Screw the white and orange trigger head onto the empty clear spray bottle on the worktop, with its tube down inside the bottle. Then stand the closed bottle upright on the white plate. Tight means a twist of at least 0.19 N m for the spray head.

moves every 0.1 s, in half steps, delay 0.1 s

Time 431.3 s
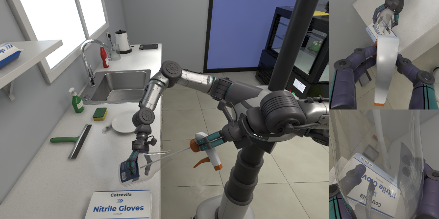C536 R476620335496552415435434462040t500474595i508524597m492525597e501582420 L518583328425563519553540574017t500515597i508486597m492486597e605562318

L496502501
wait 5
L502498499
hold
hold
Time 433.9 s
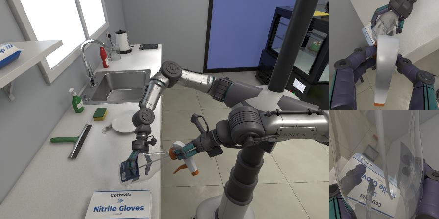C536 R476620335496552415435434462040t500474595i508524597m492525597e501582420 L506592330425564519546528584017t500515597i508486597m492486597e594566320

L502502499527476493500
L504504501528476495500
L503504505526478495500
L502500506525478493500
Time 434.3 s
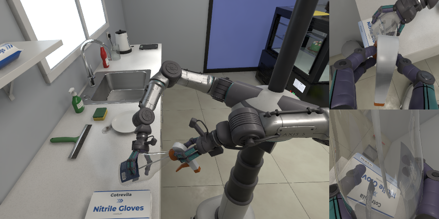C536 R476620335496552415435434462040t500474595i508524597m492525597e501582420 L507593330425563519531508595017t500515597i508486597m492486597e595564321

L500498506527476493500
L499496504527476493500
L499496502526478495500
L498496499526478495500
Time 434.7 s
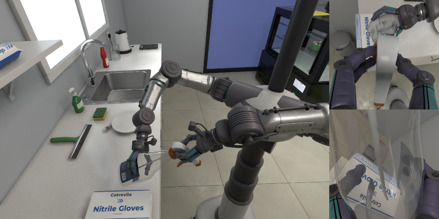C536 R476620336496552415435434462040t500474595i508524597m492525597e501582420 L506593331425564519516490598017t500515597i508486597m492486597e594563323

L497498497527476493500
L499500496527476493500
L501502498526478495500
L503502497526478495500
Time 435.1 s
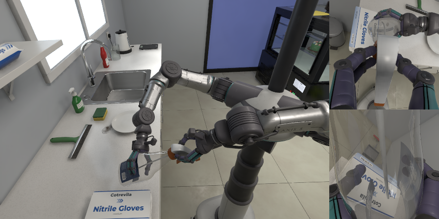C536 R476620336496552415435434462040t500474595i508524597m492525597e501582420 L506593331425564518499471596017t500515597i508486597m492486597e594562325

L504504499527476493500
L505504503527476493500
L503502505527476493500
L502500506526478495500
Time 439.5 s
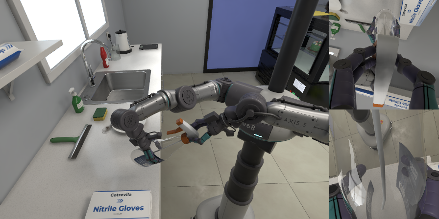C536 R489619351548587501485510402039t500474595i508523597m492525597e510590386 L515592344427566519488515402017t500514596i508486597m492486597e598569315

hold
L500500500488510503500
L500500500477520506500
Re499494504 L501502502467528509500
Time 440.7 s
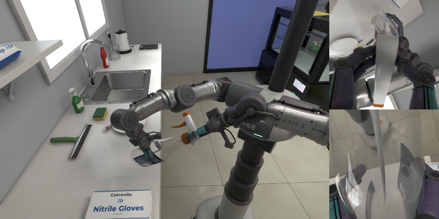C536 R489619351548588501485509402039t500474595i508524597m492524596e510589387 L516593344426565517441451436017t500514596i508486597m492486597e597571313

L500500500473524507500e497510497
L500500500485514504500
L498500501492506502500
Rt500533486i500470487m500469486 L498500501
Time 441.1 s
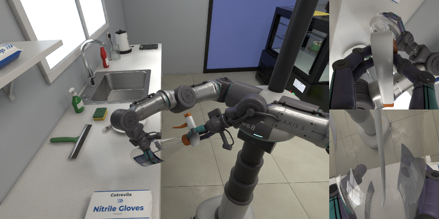C536 R489619351548588501484509402038t500474595i508524597m492524596e510590386 L516593344426565517436439454017t500514596i508484598m492487597e597573313

hold
Lt500469477
Lt500477486i500521490m500519491
Lt500495497i500505497m500502498
Lt500511500i500492499m500490499
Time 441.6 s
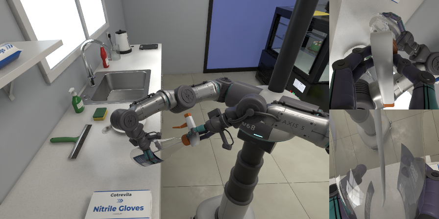C536 R489619351548588501484509402038t500474595i508524597m492524596e510590386 L515593344426565517436439454017t500513595i508484597m492486597e597573313

Lt500514501i500490500m500487500
Lt500516501i500489500m500486500
Lt500509500m500493500
Lt500502500m500498500
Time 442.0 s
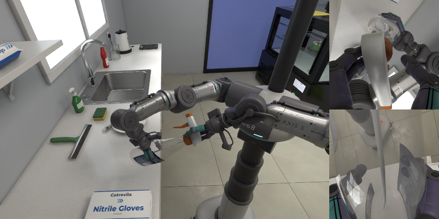C536 R489619351548587502485510402038t500474595i508523597m492524596e510590386 L515593344426565517436438455042t500528596i508475597m492474597e597573313

L504498501t500499500
L518488497i500501500
L533474491t500499500m500501500
L546462487
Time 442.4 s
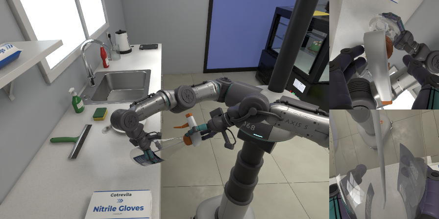C536 R489619351548587502485510402038t500474595i508523596m492524596e510590386 L518591344426565517436438455042t500527596i508473597m492474597e598572312

R499498502501500502500 L557458487
R492496517503502512500 L562464483
R486496533506504521500 L561474481
R481494551506504531500e492422570 L563480481
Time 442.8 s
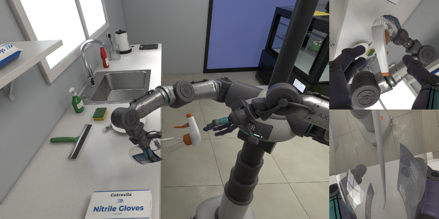C536 R488619353543590503484511402038t500474595i508523596m492524596e509586389 L529584340426565517436438455041t500527596i508474597m492475597e608570310

R474492563508504539500 L568482477
R470492572510498545500 L566486476
R470494572512488544500 L559488480e548518487
R469496570513476542500 L547490483
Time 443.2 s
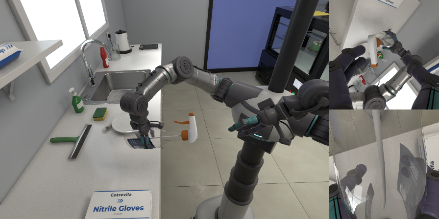C536 R482618367515598509480512403038t500474595i508523596m492524596e509571405 L543580335426565517436438455041t500527596i508474597m492475597e621572307

R470496566514470538500 L538492486
R472498564515466533500 L523494492
R473498561519464530500 L510496497
R473500561523462525500
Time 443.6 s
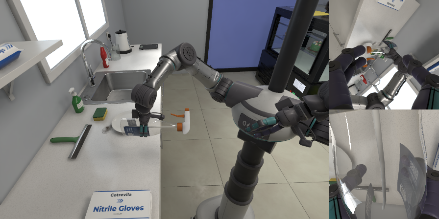C536 R475617381485597519499519402038t500474595i508523596m492524596e513563415 L550579333426565517436438455041t500527596i508474597m492475597e628574305

R472502559527462517500 L500500500
R474504559532466512500
R474506557537468507500
R473506555542470501500e493506504
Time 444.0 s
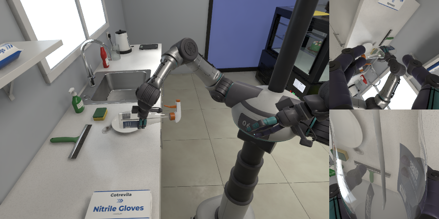C536 R468618395465587535523544413038t500474595i508523596m492524596e515560421 L550579333426565517436438455041t500527596i508474597m492475597e628574305

R473508555543472497500
R474510557542474493500
R474512557542474493500
R473512555543474490500
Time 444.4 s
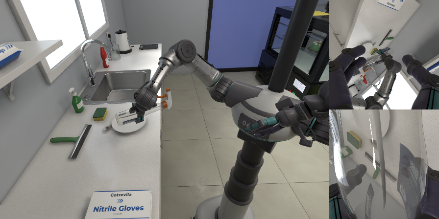C536 R463620406461577551539564434038t500474595i508523596m492524596e513561422 L550579333426565517436438455041t500527596i508474597m492475597e628574305

R473514553542476489500
R473514553542476487500
R475516554541478485500
R475518554543478482500e483522498
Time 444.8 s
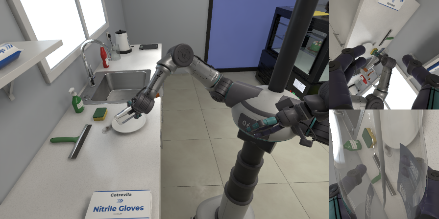C536 R457623420456561566557576469038t500474595i508523596m492524596e510565420 L550579333426565517436438455041t500527596i508474597m492475597e628574305

R475518552542478480500
R475518552540480479500
R475520552539482477500
R475522552539482475500
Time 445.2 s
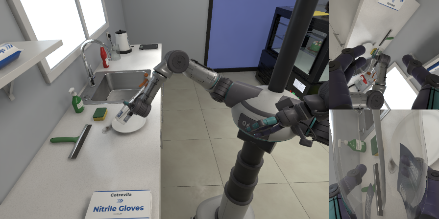C536 R452627430454548575570572497038t500474595i508523596m492524596e508568420 L550579333426565517436438455041t500527596i508474597m492475597e628574305

R475522552541482474500
R475522552540484473500e482534501
R477522552538484473500
R477522552538486471500
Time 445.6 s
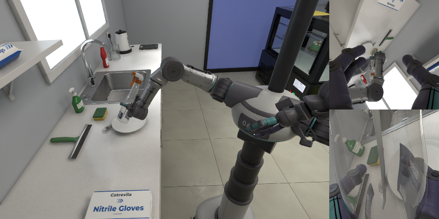C536 R446632443452533581582550528038t500474595i508523596m492524596e503577419 L550579333426565517436438455041t500527596i508474597m492475597e628574305

R474522550537488469500
R474524550537488467500
R476526550537488467500
R478526547533490470500
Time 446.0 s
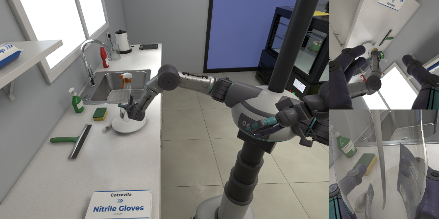C536 R441637452451523584587523544038t500474595i508523596m492524596e500584419 L550579333426565517436438455041t500527596i508474597m492475597e628574305

R480528543530492471500e487550514
R487534530521494480500
R494542516510498489500
R498534507
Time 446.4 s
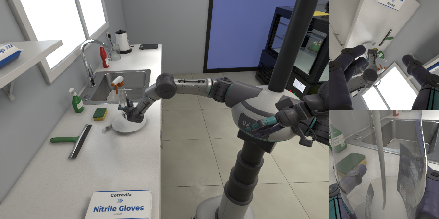C536 R438645460451516585586498550038t500474595i508523596m492524596e497597420 L550579333426565517436438455041t500527596i508474597m492475597e628574305

R501516502500500500500
hold
hold
hold
hold
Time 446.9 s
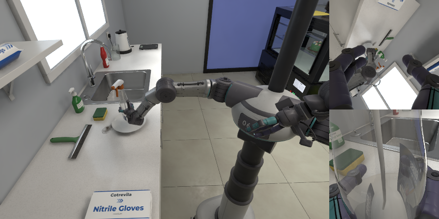C536 R438647461451516586586498550038t500474595i508523596m492524596e497599420 L550579333426565517436438455041t500527596i508474597m492475597e628574305

R500500500
R500504500
R502508499501500502500
R504510499
R502510499501500504500
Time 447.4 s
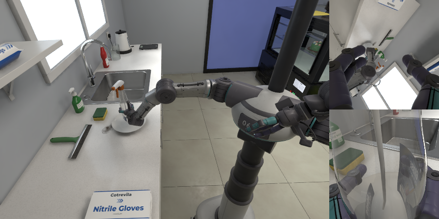C536 R438648460450515586586498550038t500474595i508523596m492524596e497601420 L550579333426565517436438455041t500527596i508474597m492475597e628574305

R502512499
R502512499501500502500
R502510499501500502500
R502510499501502504500
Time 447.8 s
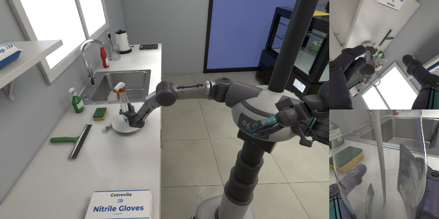C536 R438651460450514586586499550038t500474595i508523596m492524596e497603419 L550579333426565517436438455041t500527596i508474597m492475597e628574305

R504510499
R502510499501500502500
R500510500
R500508500
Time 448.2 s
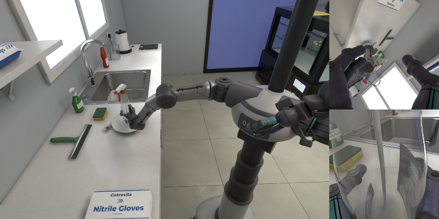C536 R438653460451512586587501550038t500474595i508523596m492524596e497606419 L550579333426565517436438455041t500527596i508474597m492475597e628574305

R500506500
R500506500
R502506499
R502508499
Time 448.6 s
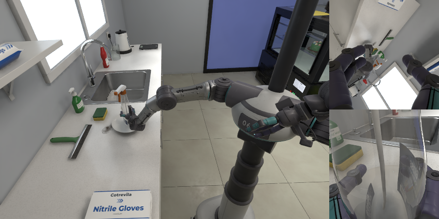C536 R438654460450512586587501550038t500474595i508523596m492524596e497608418 L550579333426565517436438455041t500527596i508474597m492475597e628574305

R500500500
hold
hold
hold
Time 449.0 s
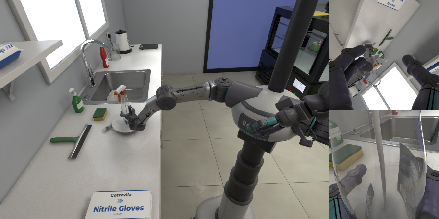C536 R438654460450512586587501550038t500474595i508523596m492524596e497608418 L550579333426565517436438455041t500527596i508474597m492475597e628574305

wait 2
Rt500532487i500472488m500471488
Rt500517496i500485496m500485496
Rt500499500i500500501m500500501
Ri500501500m500501500
hold
Rt500501500
Rt500499500i500500499m500500499
Rt500496500i500504500m500504500
Rt500492500i500510500m500509500
Rt500492500
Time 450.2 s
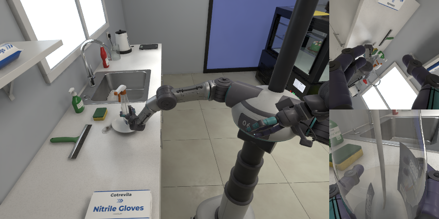C536 R438654460451512586587501550045t500471595i508526596m492527596e497608418 L550579333426565517436438455041t500527596i508474597m492475597e628574305

Rt500496500i500506500m500505500
Ri500502500
Rt500502500i500499500m500499500
R504500493t500498500i500502500m500502500
R512500482t500495500i500505500m500506500
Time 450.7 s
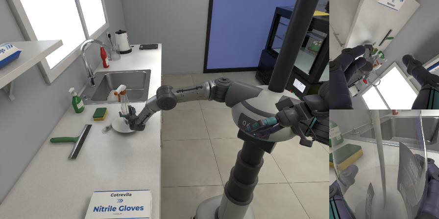C536 R438654460451512586587501550058t500465595i508534597m492534596e497608418 L550579333426565517436438455041t500527596i508474597m492475597e628574305

R520498468t500493500i500507500m500507500
R527498453
R534498443
R539494438
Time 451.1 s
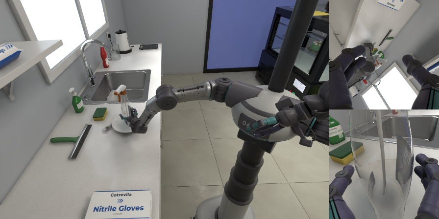C536 R443654452450512586587501550070t500459596i508541597m492541597e497603412 L550579333426565517436438455041t500527596i508474597m492475597e628574305

R536488441e508470469
R532480448e506472476
R524480458e507472481
R518482468
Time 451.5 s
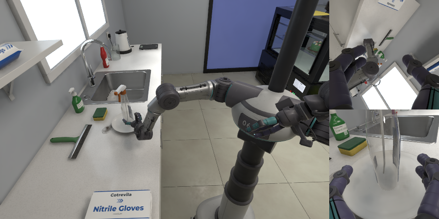C536 R450652441450512586587501550071t500458596i508541597m492541596e499598407 L550579333426565517436438455041t500527596i508474597m492475597e628574305

R511488480
R506494492
hold
hold
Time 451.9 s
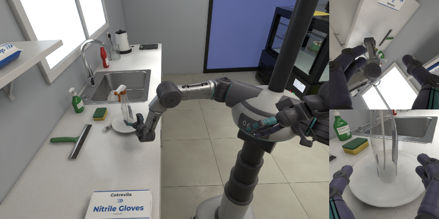C536 R452649436450512586587501550072t500458596i508541597m492541596e500595405 L550579333426565517436438455041t500527596i508474597m492475597e628574305

hold
hold
hold
hold
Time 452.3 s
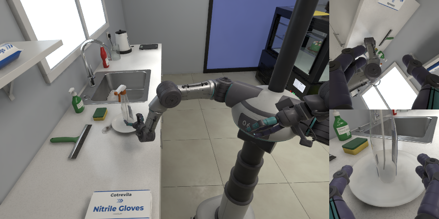C536 R452649436450512586587501550072t500458596i508541597m492541596e500595405 L550579333426565517436438455041t500527596i508474597m492475597e628574305

hold
hold
hold
hold
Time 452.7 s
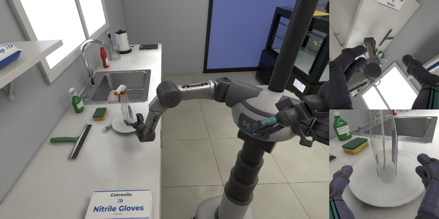C536 R452649436451512586587501550072t500458596i508541597m492541596e500595405 L550579333426565517436438455041t500527596i508474597m492475597e628574305

done
